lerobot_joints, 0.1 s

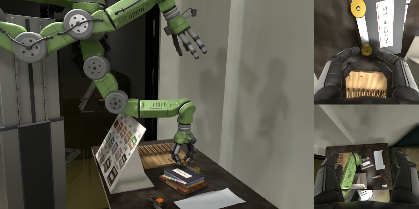R joints -56 58 48 16 151 107 -127, 465 405 579, 23 50 -83, 87 -48 -5, 126, tips 18 -74 147, 18 74 147, -18 74 147, -18 -74 147. L joints 44 9 8 75 143 113 167, 384 489 78, -1 0 -100, -38 -93 0, 31, tips 18 24 147, 18 -24 147, -18 -23 146, -18 23 146. Torso joints 825. Base. Camera 1086 -462 578, -66 72 -20, 73 68 2
{"right_j1.pos": -55.6, "right_j2.pos": 58.0, "right_j3.pos": 47.6, "right_j4.pos": 16.0, "right_j5.pos": 151.2, "right_j6.pos": 107.2, "right_j7.pos": -127.3, "right_grip.pos": 100, "right_thumb_x.pos": 18.4, "right_thumb_y.pos": -73.9, "right_thumb_z.pos": 146.7, "right_index_x.pos": 18.4, "right_index_y.pos": 73.7, "right_index_z.pos": 146.7, "right_middle_x.pos": -18.4, "right_middle_y.pos": 73.7, "right_middle_z.pos": 146.7, "right_ring_x.pos": -18.4, "right_ring_y.pos": -73.7, "right_ring_z.pos": 146.7, "left_j1.pos": 43.5, "left_j2.pos": 9.3, "left_j3.pos": 8.3, "left_j4.pos": 74.6, "left_j5.pos": 142.8, "left_j6.pos": 112.7, "left_j7.pos": 167.5, "left_grip.pos": 25, "left_thumb_x.pos": 18.1, "left_thumb_y.pos": 23.6, "left_thumb_z.pos": 146.7, "left_index_x.pos": 18.4, "left_index_y.pos": -23.7, "left_index_z.pos": 146.8, "left_middle_x.pos": -18.4, "left_middle_y.pos": -23.4, "left_middle_z.pos": 146.3, "left_ring_x.pos": -18.4, "left_ring_y.pos": 23.5, "left_ring_z.pos": 146.2, "t1.pos": 824.9, "forward.pos": 0.0, "left.pos": 0.0, "turn_left.pos": 0.0}

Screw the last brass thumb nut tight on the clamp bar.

{"right_j1.pos": -55.6, "right_j2.pos": 58.0, "right_j3.pos": 47.6, "right_j4.pos": 16.0, "right_j5.pos": 151.2, "right_j6.pos": 107.2, "right_j7.pos": -127.3, "right_grip.pos": 100, "right_thumb_x.pos": 18.4, "right_thumb_y.pos": -73.8, "right_thumb_z.pos": 146.7, "right_index_x.pos": 18.4, "right_index_y.pos": 73.6, "right_index_z.pos": 146.7, "right_middle_x.pos": -18.4, "right_middle_y.pos": 73.6, "right_middle_z.pos": 146.7, "right_ring_x.pos": -18.4, "right_ring_y.pos": -73.6, "right_ring_z.pos": 146.7, "left_j1.pos": 43.8, "left_j2.pos": 9.1, "left_j3.pos": 8.3, "left_j4.pos": 74.8, "left_j5.pos": 143.3, "left_j6.pos": 112.4, "left_j7.pos": 166.4, "left_grip.pos": 25, "left_thumb_x.pos": 17.9, "left_thumb_y.pos": 23.9, "left_thumb_z.pos": 146.6, "left_index_x.pos": 18.4, "left_index_y.pos": -24.0, "left_index_z.pos": 146.4, "left_middle_x.pos": -18.4, "left_middle_y.pos": -23.4, "left_middle_z.pos": 146.2, "left_ring_x.pos": -18.4, "left_ring_y.pos": 23.6, "left_ring_z.pos": 146.1, "t1.pos": 824.9, "forward.pos": 0.0, "left.pos": 0.0, "turn_left.pos": 0.0}
